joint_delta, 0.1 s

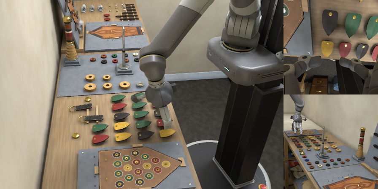R joints -44 37 -33 120 19 52 74, 444 127 81, -21 1 -98, -16 -99 3, 40, tips 0 -33 157, 30 121 160, 0 30 160, -30 122 160. Torso joints 829. Base. Camera 864 953 861, -30 -75 -59, -93 36 2

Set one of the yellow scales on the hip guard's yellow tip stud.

R501501502502503496498501t500500500i500504496m500500500r500503497 B500500500
